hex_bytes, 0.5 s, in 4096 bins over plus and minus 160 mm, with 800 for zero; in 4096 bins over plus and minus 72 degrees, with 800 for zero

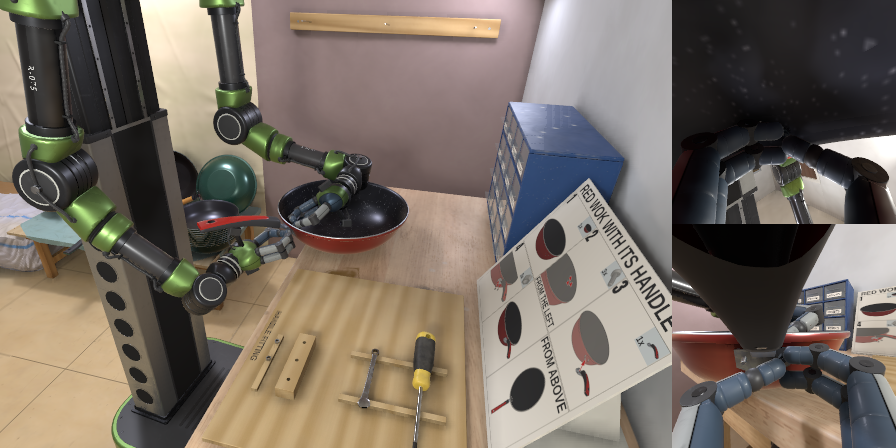R -93 499 839, 88 -29 38, 38 -8 -92, 0, tips 0 -7 129, 12 8 131, -12 2 128. L -91 485 844, -78 42 -46, 34 -34 -88, 0, tips 0 7 128, 12 -9 131, -12 -3 128. Base. Camera 1439, 1 49 87, 100 -2 0

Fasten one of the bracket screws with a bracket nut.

800800800800800800FFF80080080080080080080080080080A7E48067DB834B12FFF800800800800800800800800800800800800
